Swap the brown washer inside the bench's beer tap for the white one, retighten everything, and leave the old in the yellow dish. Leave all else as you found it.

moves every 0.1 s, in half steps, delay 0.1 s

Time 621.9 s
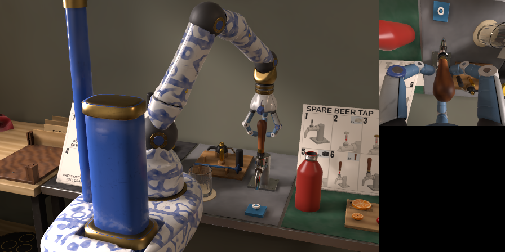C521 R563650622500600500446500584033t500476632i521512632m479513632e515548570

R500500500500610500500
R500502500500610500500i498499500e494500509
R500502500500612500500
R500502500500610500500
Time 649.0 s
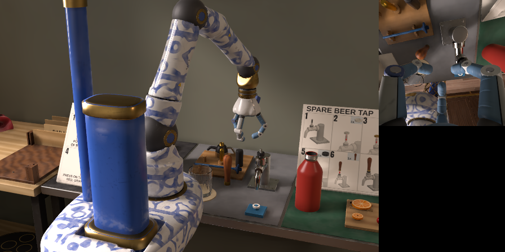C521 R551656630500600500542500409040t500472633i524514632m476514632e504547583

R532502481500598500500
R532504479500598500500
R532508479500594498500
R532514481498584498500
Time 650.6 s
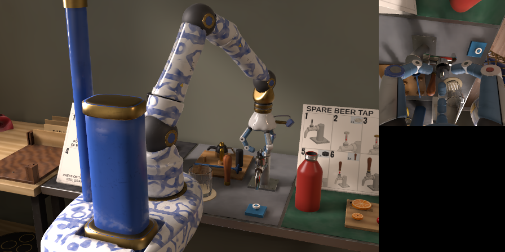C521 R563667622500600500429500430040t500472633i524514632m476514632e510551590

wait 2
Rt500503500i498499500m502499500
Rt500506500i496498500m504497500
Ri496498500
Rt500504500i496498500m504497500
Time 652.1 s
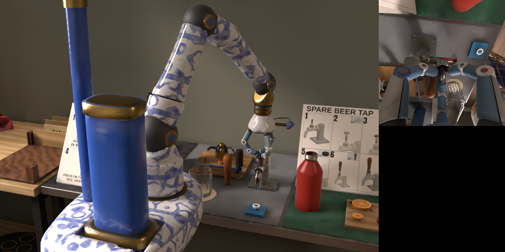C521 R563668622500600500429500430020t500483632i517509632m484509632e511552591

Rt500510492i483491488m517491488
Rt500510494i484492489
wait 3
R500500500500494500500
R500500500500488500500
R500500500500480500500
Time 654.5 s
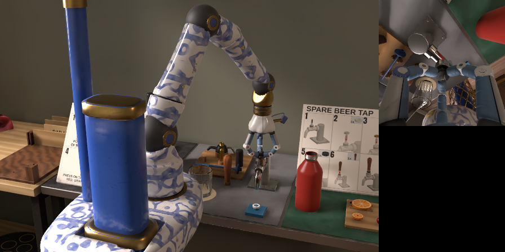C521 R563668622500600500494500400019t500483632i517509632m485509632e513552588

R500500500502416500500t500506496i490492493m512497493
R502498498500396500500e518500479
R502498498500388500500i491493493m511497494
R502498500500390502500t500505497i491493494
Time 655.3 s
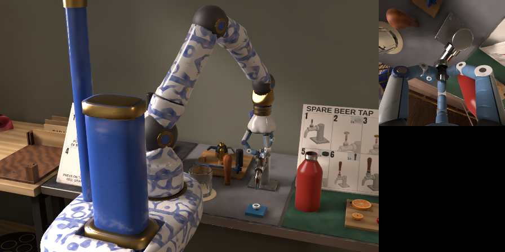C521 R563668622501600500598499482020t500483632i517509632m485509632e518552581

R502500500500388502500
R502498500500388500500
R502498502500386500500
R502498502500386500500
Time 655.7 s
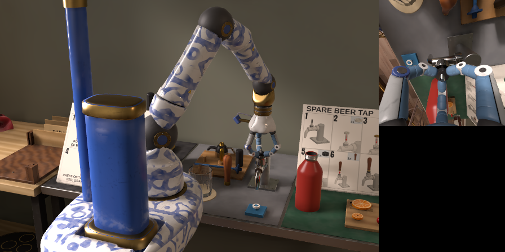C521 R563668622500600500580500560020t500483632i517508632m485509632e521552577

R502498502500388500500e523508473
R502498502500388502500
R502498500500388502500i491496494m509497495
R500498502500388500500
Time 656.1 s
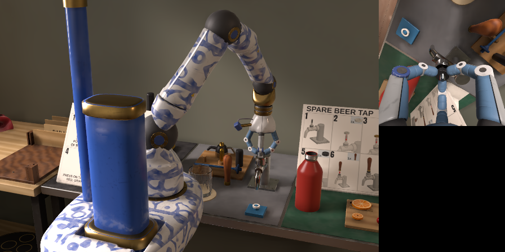C521 R563668622500600500511500599020t500482632i518508632m486509632e526554572

R500498500500386500500
R500498500500388500500
R500498500500388500500e525516470
R500498500500388500500
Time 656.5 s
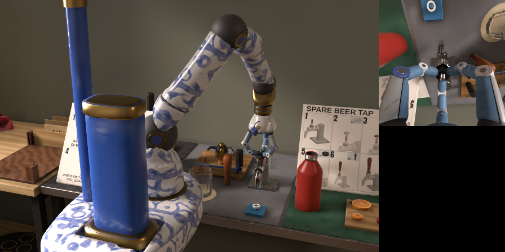C521 R563668622501600500428500569020t500483632i517509632m485509632e531557565

R500498500500388502500
R500498500500386502500
R500498498500388500500
R500498498502388500500e528526466
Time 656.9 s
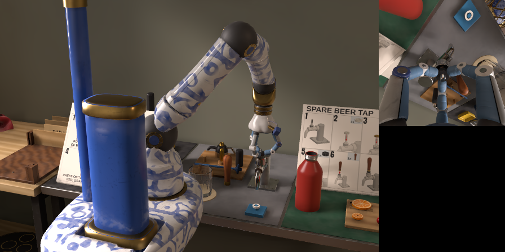C521 R563668622500600500400500504020t500483632i517510632m485509632e535560561

R500498498500388500500
R500498498500386500500
R500498498500386500500
R500498498500396502500e529536471
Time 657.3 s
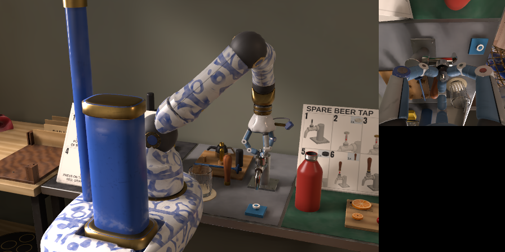C521 R563668622500600500429500430020t500483632i517510632m485509633e541566555

R500498498500434500500
R500498498500474500500
hold
hold
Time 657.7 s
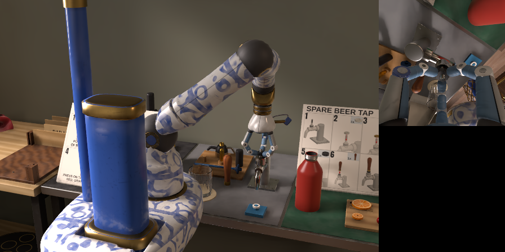C521 R563668622500600500462500407020t500483632i516509632m484509633e545570551

R500500500500500500500
hold
hold
hold
R500500500500500500500
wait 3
Ri492495495
R502498498500504500500t500502499i496497498m505498498
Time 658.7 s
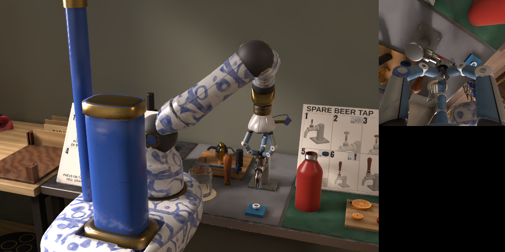C521 R563668622500600500463500407020t500483632i517509632m485509632e545571551

R502498498500506500500t500499500i499500500m501500500
R502498498500510500500i501501500m499500500
R502498498500520500500t500498500i501501500m499501500
R500500498500554500500t500498499i502501499m499501499
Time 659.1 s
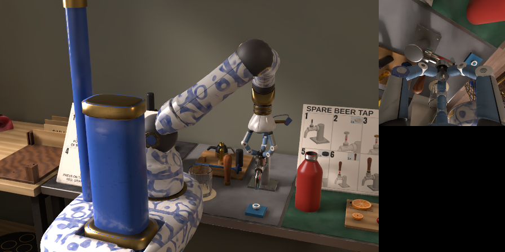C521 R563668622500600500457500410023t500481632i518510633m483510633e545570551

R500500500500590500500t500497499i503502499m498502499
R500500500500610500500t500495500i503502500m496502499
R500498500500612500500
R500498500500612500500m498501500e473474526
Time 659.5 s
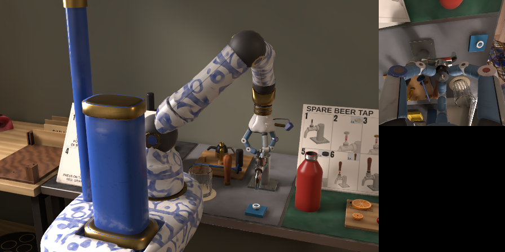C521 R563668622500600500407500463031t500476632i520512632m479512632e539563557

R500500502500614500500
R500500500500614500500
R498500500500612500500
R498498500500612500500
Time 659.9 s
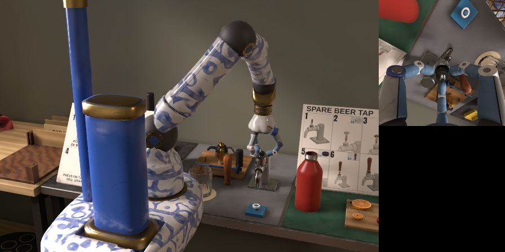C521 R563668622500600500406500533033t500475632i521512632m479512632e534560561

R500498500500612500500e477484527
R500500500498614500500
R500500500498614500500
R500500502500612500500
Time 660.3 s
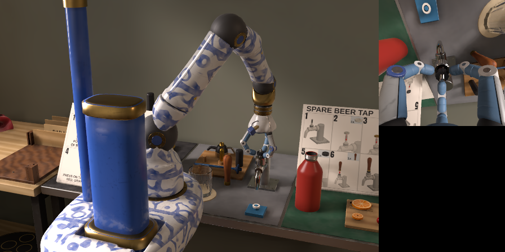C521 R563668622500600500461500592033t500475632i521512632m479512632e529556567

R500500500500612500500
R500500500500612500500e482492519
R500498500500612500500
R500500500500612500500
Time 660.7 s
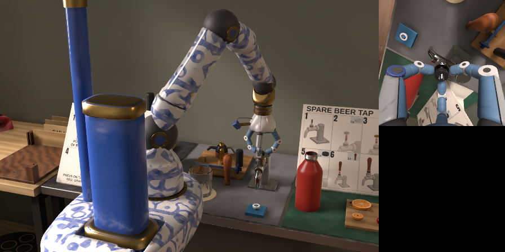C521 R563668622500600500550500587033t500475632i521512632m479512632e524553573

R500500500498612500500
R500500500498614500500
R500500500500614500500
R500500500500612498500e487496514
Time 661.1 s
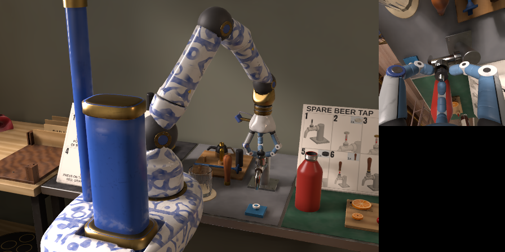C521 R563668622500600500595500532033t500475632i521512632m479512632e521552578

R500500500500612498500
R500500500500612500500
R500498500500612500500
R500498500498612500500
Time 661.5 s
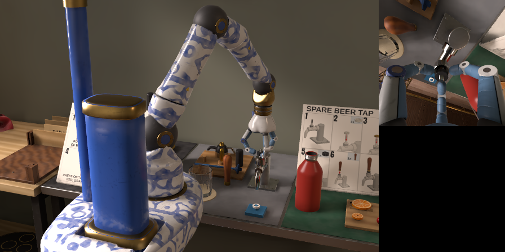C521 R563668622500600500588500453033t500475632i521512632m479512632e518552581

R500500500498612500500
R500500500500614500500
R498500500500614500500
R498500500500614500500e487500514
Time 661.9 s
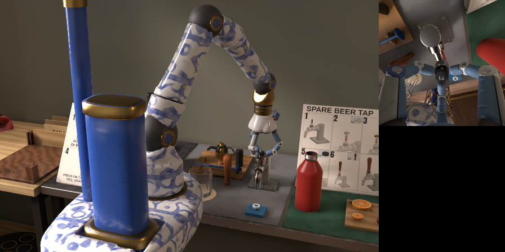C521 R563668622500600500525500403033t500475632i521512632m479512632e514551586

R500500500498608500500t500504500i498499500m502499500
R502500500498578500500t500506500i496498500m504498500
R500500500500548498500
R500500500500524498500t500504500i496498500m504498500
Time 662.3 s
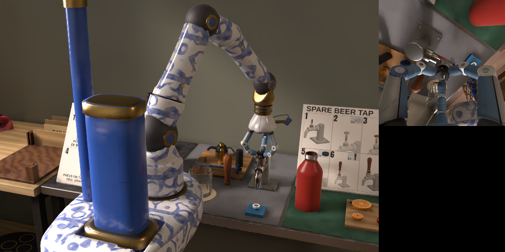C521 R563668622500600500460500408026t500480632i519511632m481511632e512552589

R500500500500512500500t500503500i496497500m504498500
R500500500500502500500t500498500i501500500m501499500
R500500500500490500500t500500499i497498498m503498498
R500500500500452500500t500503497i493497495m506496495
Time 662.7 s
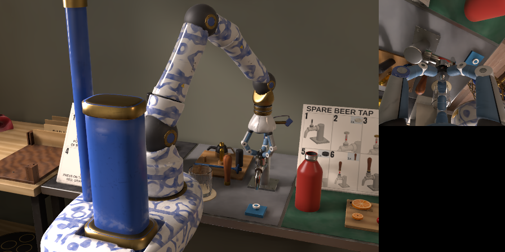C521 R563668622500600500454500411023t500481633i518510633m483510633e511551589

R500500500500414500500t500505497i492496495m507496495
R500498500500394500500t500503498i494496496m506497496
R500498500500390500500t500503498m507498496e516500476
R500498500500390500500t500504498i494495496m508497496
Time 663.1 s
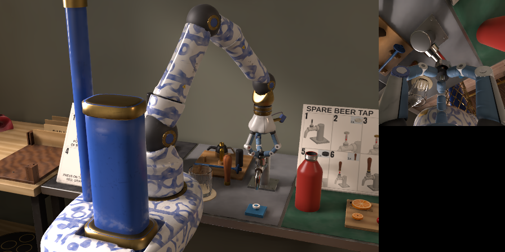C521 R563668622500600500513500401020t500482631i516510631m483508631e513551587

R500498500500390500500i493494496
R500498502500390502500
R502498500500392502500
R502498500502392500500
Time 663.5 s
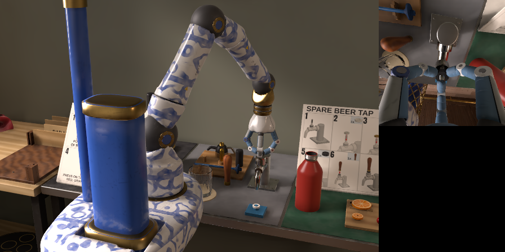C521 R563668622500600500580500440020t500482631i515509632m483508632e516552583

R500498500502390500500m509498495
R500498500500390500500e518502477
R500498500500392500500
R500498500500392502500
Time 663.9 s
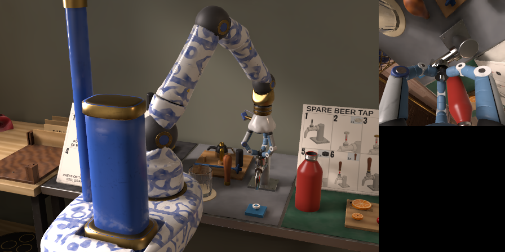C521 R563668622501600500597499525020t500482632i515509632m484508632e520552578

R500498500500390502500
R500498500500390500500
R500498500500390500500
R500498502500390500500e521508475
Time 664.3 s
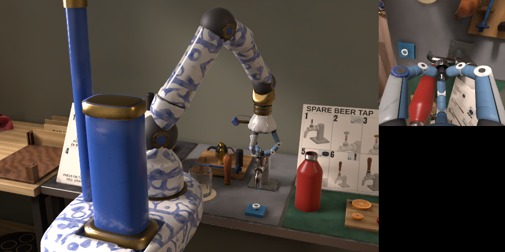C521 R563668622500600500558500582020t500482632i516509632m484508632e522553575

R500498502500390500500
R500498500500390500500
R500498500500392502500
R500498500500390502500
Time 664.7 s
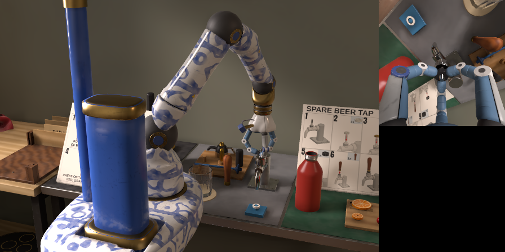C521 R563668622500600500472500596020t500482632i516509632m484508631e528555569

R500498500500390500500
R500498500500390500500e525516470
R500498500500392500500
R500498500502392500500
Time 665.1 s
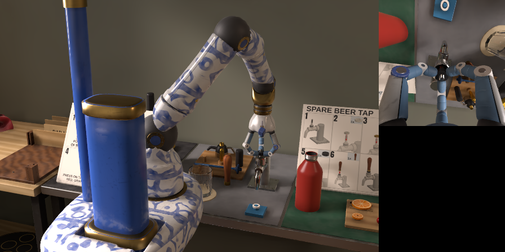C521 R563668622500600500417500555020t500482632i516509632m484508631e531557565

R500498500500392500500
R500498500500390500500
R500498500500390500500e530528469
R500498500500390502500i492495494m507497496
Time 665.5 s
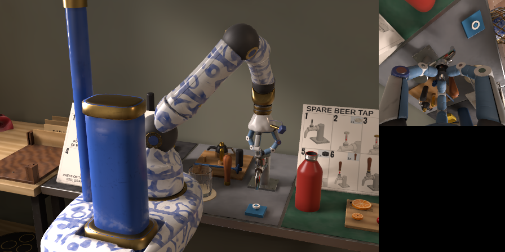C521 R563668622500600500405500469020t500482632i516509632m485509631e538563557

R500496500500392502500
R500498500502390500500
R500498500502398500500
R500496500500434500500
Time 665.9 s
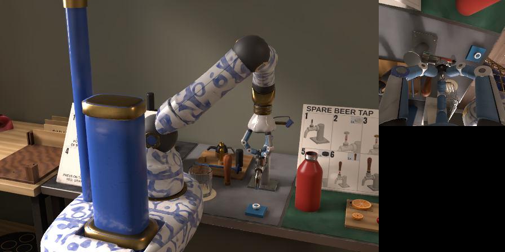C521 R563667622500600500454500411020t500482632i516509632m484508632e544569552

hold
R500498500500496500500i493495495
hold
hold
R500498500500502500500t500503498i495496496m506498497
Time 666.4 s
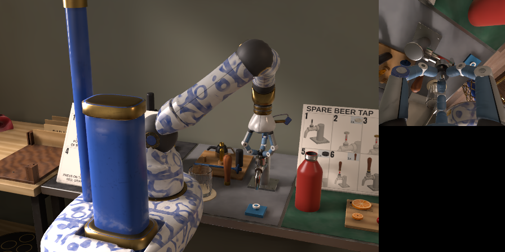C521 R563667622500600500464500407020t500482632i516509632m484508632e544570551

R500498500500504500500t500501499i498499499m502499499
R500498500500510500500t500499500i501500500m499500500
R500498500500520500500t500499500i501501500m499501500
R500498500500554500500t500498500i501501500m498501500
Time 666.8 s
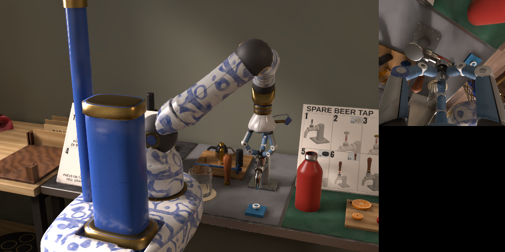C521 R563667622500600500461500408022t500481632i517510632m483509632e544570551

R500498500500588500500t500497500i502501500e480476519
R500500500500608500500t500496500i503502500m497501500
R500500500500612500500m497502500
R500500500500612500500
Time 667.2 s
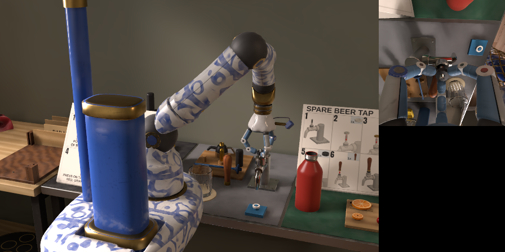C521 R563667622500600500413500451028t500477632i519511632m481510633e539563556

R500498500498612500500i501501500
R500498500498612500500t500499501e475478526
R500498500500612500500
R500500500500612500500i501500500
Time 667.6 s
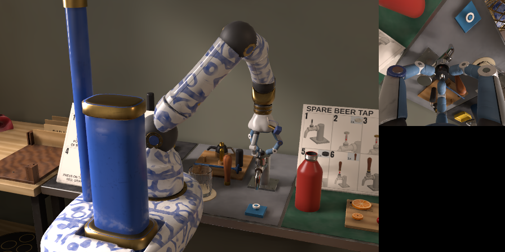C521 R563667622500600500402500520032t500476632i521512633m479512633e534559561

R500500502500610500500
R500500502500612500500
R498500500500612500500
R500500500500612500500
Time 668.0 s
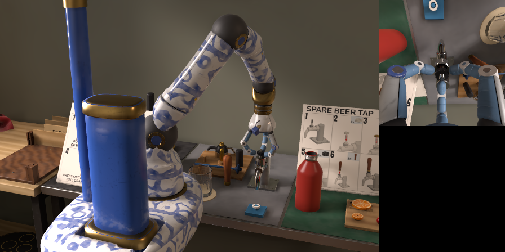C521 R563667622500600500457500590033t500475633i521512633m479512633e528555569

R500498500498610500500e482492521
R500498500498612500500
R500500498500610500500
R500500500500612500500
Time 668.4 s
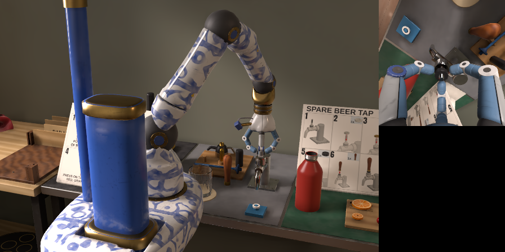C521 R563667622500600500526500597033t500475633i521512633m479512633e525554572

R500500500500612500500
R500500500500612500500
R500500500500610500500
R500500500498612500500e487496516
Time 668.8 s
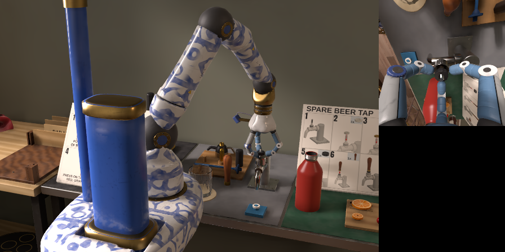C521 R563667622500600500588500547033t500475633i521512633m479512633e521552577

R500500500498612500500
R500500500500612500500
R500500500500610498500
R498500500498612498500
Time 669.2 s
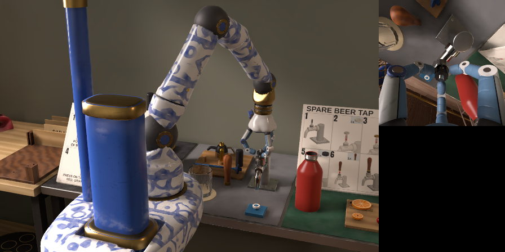C521 R563667622500600500591500459033t500475633i521512633m479512633e517551582

R500500500498612500500
R500498500500612500500
R500500500500612500500e490500512
R498500500500612500500
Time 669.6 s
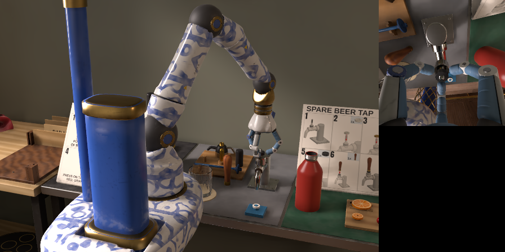C521 R563668622500600500542500409033t500475633i521512633m479512633e514551585

R500500500498612500500
R500498500498610500500
R500500500500606498500t500503500i497499500m503499500
R500500500500580498500t500506500i496498500m505498500
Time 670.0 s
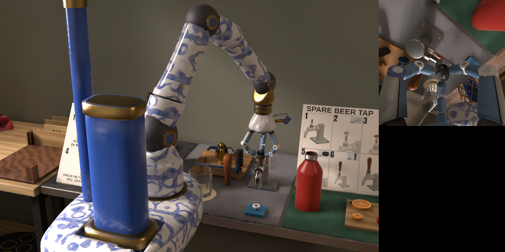C521 R563667622500600500463500407033t500475633i521512633m479512633e512551588

R500500500500548500500i496498500
R500500500500524500500t500504500i496497500m504498500
R500500500498510500500t500503500i496497500m504497500
Rt500501500i499500500m500499500
